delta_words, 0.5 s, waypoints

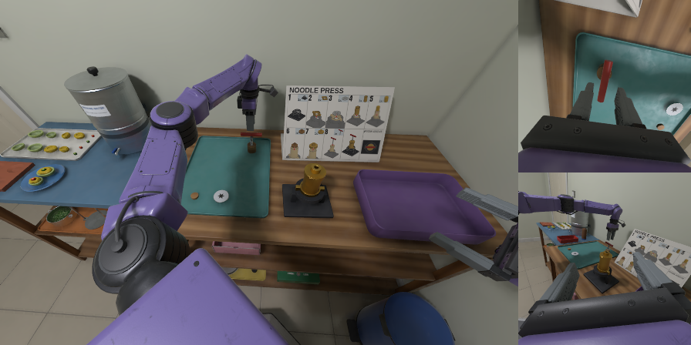R 353 318 180, -69 7 73, 66 -35 66, 94. L -34 465 685, 0 100 0, -5 0 -100, 38. Base. Camera 611, 0 74 67, 100 0 0

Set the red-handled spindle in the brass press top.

R right 0 L right 1 down 47 away 1 cw 1 B500500500
